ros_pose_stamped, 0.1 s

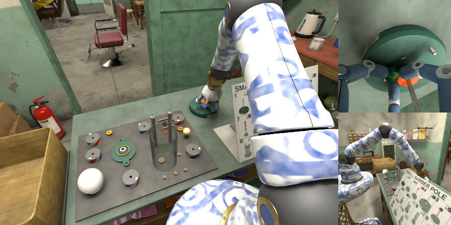R 526 -366 43, 24 -18 -95, 96 -8 26, 20, tips 0 -19 131, 14 8 132, -17 9 134. Base. Camera 101 181 589, 61 -44 -66, -59 -80 -1
pose: {position: {x: 0.5256, y: -0.3661, z: 0.0428}, orientation: {x: 0.734, y: 0.662, z: 0.029, w: 0.149}}
gripper: {position: 0.0204}
thumb: {thumb_x: 0.0000, thumb_y: -0.0190, thumb_z: 0.1311}
index: {index_x: 0.0143, index_y: 0.0084, index_z: 0.1320}
middle: {middle_x: -0.0168, middle_y: 0.0088, middle_z: 0.1335}
base: {forward: 0.0000, left: 0.0000, turn_left: 0.000}

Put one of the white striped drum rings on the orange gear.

pose: {position: {x: 0.5252, y: -0.3653, z: 0.0496}, orientation: {x: 0.734, y: 0.662, z: 0.029, w: 0.149}}
gripper: {position: 0.0428}
thumb: {thumb_x: 0.0000, thumb_y: -0.0291, thumb_z: 0.1319}
index: {index_x: 0.0263, index_y: 0.0154, index_z: 0.1320}
middle: {middle_x: -0.0255, middle_y: 0.0139, middle_z: 0.1326}
base: {forward: -0.0002, left: -0.0001, turn_left: 0.000}
